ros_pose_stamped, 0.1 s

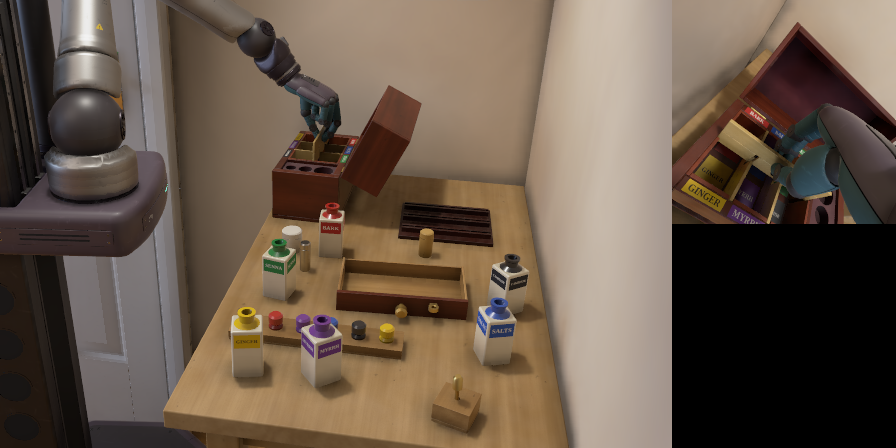R 430 343 132, 9 -1 -100, 99 -12 9, 0, tips 15 38 124, 23 53 125, 7 52 125, -11 43 56, -22 41 51. Base. Camera 443 -1122 667, 1 89 -45, 100 0 3
pose: {position: {x: 0.4300, y: 0.3427, z: 0.1322}, orientation: {x: 0.746, y: 0.664, z: 0.032, w: 0.035}}
gripper: {position: 0.0000}
thumb: {thumb_x: 0.0152, thumb_y: 0.0382, thumb_z: 0.1235}
index: {index_x: 0.0227, index_y: 0.0528, index_z: 0.1253}
middle: {middle_x: 0.0070, middle_y: 0.0515, middle_z: 0.1250}
ring: {ring_x: -0.0105, ring_y: 0.0434, ring_z: 0.0556}
little: {little_x: -0.0221, little_y: 0.0415, little_z: 0.0507}
base: {forward: 0.0000, left: 0.0000, turn_left: 0.000}

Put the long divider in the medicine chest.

pose: {position: {x: 0.4294, y: 0.3421, z: 0.1255}, orientation: {x: 0.746, y: 0.664, z: 0.032, w: 0.035}}
thumb: {thumb_x: 0.0153, thumb_y: 0.0523, thumb_z: 0.1185}
index: {index_x: 0.0213, index_y: 0.0454, index_z: 0.1223}
middle: {middle_x: 0.0053, middle_y: 0.0436, middle_z: 0.1213}
ring: {ring_x: -0.0107, ring_y: 0.0437, ring_z: 0.0554}
little: {little_x: -0.0214, little_y: 0.0416, little_z: 0.0515}
base: {forward: 0.0000, left: 0.0001, turn_left: 0.000}
